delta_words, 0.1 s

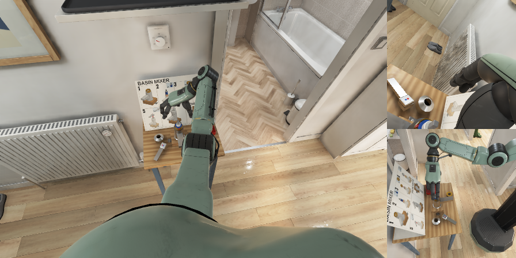R -80 692 614, -8 100 1, -100 -8 -4, 115, tips 20 -12 147, 31 123 150, 8 124 149, -13 48 79. Camera 1758, 0 80 61, 100 0 0

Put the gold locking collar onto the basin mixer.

R right 7 down 3 near 6 close 10t500508501i500497500m500493500r500500500
